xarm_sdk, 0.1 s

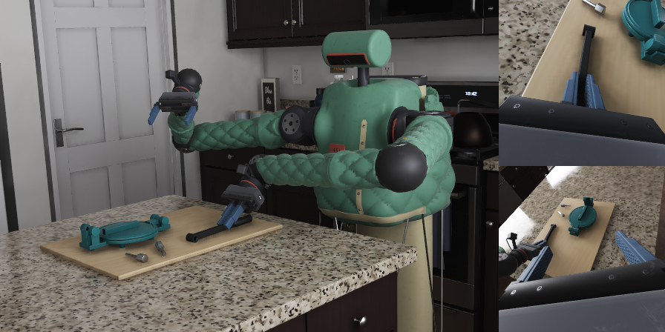R 580 -379 1206, 78 35 -51, 42 -91 2, 110. L 675 -71 946, 81 0 -59, 0 -100 0, 14. Base. Camera 1943 1149 1427, -74 -65 -18, -66 75 -4
right.set_servo_cartesian([579.5, -378.7, 1205.5, 177.9, -59.0, 26.7])
right.set_gripper_position(850)
left.set_servo_cartesian([675.2, -71.3, 945.7, 180.0, -54.1, 0.2])
left.set_gripper_position(105)
base.move(0.0, 0.0, 0.0)

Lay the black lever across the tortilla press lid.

right.set_servo_cartesian([579.9, -378.6, 1205.4, 177.7, -59.0, 26.9])
left.set_servo_cartesian([675.8, -71.6, 975.0, 179.9, -54.1, 0.3])
left.set_gripper_position(0)
